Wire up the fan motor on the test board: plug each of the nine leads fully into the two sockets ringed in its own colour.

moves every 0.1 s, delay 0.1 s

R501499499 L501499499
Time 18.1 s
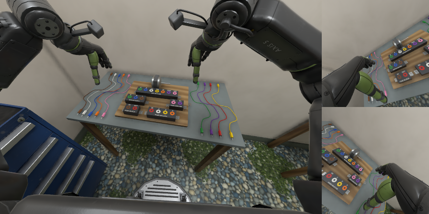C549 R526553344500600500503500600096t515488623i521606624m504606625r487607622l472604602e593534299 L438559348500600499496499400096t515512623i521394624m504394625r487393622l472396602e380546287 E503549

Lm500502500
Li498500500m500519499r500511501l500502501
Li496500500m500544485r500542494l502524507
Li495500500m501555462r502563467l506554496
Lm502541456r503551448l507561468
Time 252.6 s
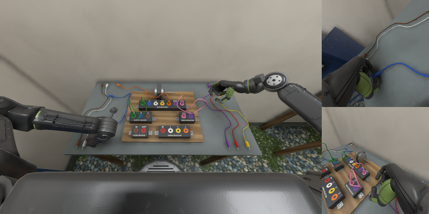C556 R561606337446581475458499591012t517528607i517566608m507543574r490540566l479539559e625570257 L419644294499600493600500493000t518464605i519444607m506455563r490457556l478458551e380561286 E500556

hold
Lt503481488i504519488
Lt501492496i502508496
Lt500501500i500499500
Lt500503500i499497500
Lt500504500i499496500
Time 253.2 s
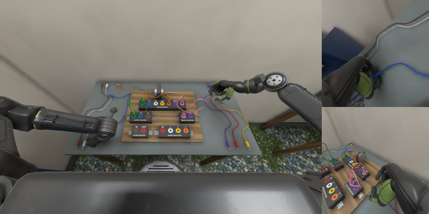C556 R561606337446581475458499591012t517528607i517566608m507543574r490540566l479539559e625570257 L419644294499600493600500493002t518465606i519443607m506455563r490457556l478458551e380561286 E500556

Lt500508501i499493500m500501505r500501502l500500502
Lt499506500i499493500m500501506r500502506l501502505
Lt499502500i499496500m500500506r500502504l500501503
Lm500500506r500502506l501502505
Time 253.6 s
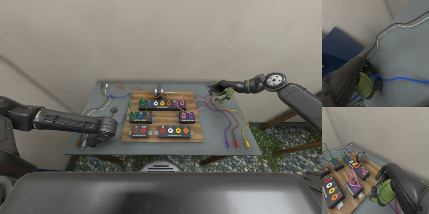C556 R561606337446581475458499591012t517528607i517566608m507543574r490540566l479539559e625570257 L419644294499600493600500493012t518473606i518435607m506456566r490458558l478459553e380561286 E500556

Lm500501505r500501505l500501504
Lm500501504
Ll500500502
L499498499r500500501
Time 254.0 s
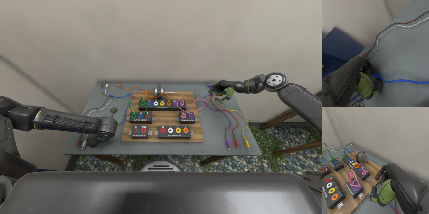C556 R561606337446581475458499591012t517528607i517566608m507543574r490540566l479539559e625570257 L419644294499600493600500493012t517472606i517434607m506457573r490460565l478461558e380561286 E500556

L499495499m500500501
L500491499r500500501
L500486500
L499481500
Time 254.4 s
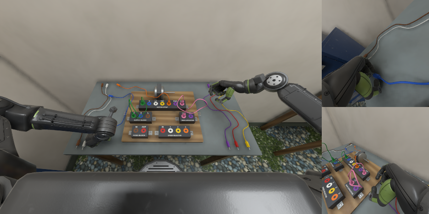C556 R561606337446581475458499591012t517528607i517566608m507543574r490540566l479539559e625570257 L419642294499600493600500493012t517472606i517434607m506457574r490460566l478461559e380560285 E500556

L499478503500503500500
L499476508499506500500
L499473514498509500500
L498473518498512500500
